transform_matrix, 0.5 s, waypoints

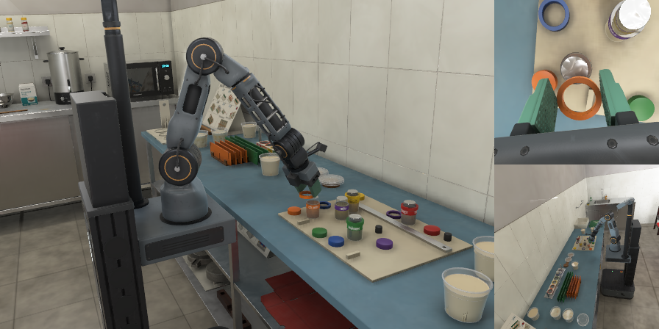R 430 -113 911, 46 13 -88, 30 -95 1, 49. Base. Camera -267 -1172 1390, 40 87 -30, 90 -43 -4
matrix: 0.836 0.301 0.458 0.430 0.269 -0.954 0.135 -0.113 0.477 0.011 -0.879 0.911; gripper: 0.049
base: 0.000 0.000 0.000

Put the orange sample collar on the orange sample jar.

matrix: 0.834 0.311 0.456 0.433 0.279 -0.950 0.139 -0.109 0.477 0.011 -0.879 0.908; gripper: 0.039
